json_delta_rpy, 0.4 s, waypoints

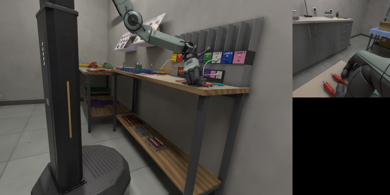R 358 -533 848, 11 -49 -86, -98 -22 0, 9, tips 23 36 128, 23 77 130, 8 52 89, -13 48 79. Base. Camera -310 -827 934, 69 69 -23, 72 -69 7

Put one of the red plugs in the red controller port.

{"arm": {"position": {"x": -0.6, "y": -0.3, "z": -1.8}, "rotation": {"roll": -0.1, "pitch": 0.3, "yaw": 0.1}, "grip": 0.07, "thumb": {"thumb_x": -1.2, "thumb_y": 0.3, "thumb_z": 0.6}, "index": {"index_x": 0.1, "index_y": -2.5, "index_z": 0.0}, "middle": {"middle_x": 0.0, "middle_y": 0.1, "middle_z": 0.2}, "ring": {"ring_x": 0.0, "ring_y": 0.2, "ring_z": -0.4}}, "base": {"forward": 0.1, "left": 0.0, "turn_left": 0.0}}
